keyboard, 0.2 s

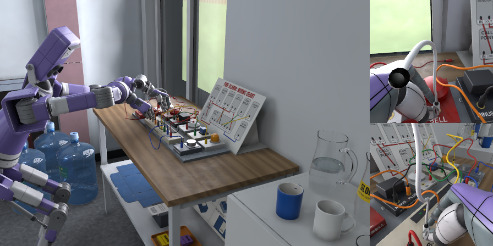R -179 686 1858, 37 86 35, 72 -3 -69, 1, tips 15 36 124, 16 60 126, 6 45 63, -10 43 56. L -102 687 1985, 31 86 -41, -80 0 -60, 0, tips 13 -36 124, 16 -58 125, 6 -44 69, -10 -41 62. Base. Camera 1552, 0 36 93, 100 -1 0

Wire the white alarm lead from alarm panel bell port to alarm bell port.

R> a8 r22 s6 z3 thumb 0 -3 0 index 0 2 0 L> a10 r21 w8 z7 thumb 0 3 1 index -1 -3 0 ring 0 2 2
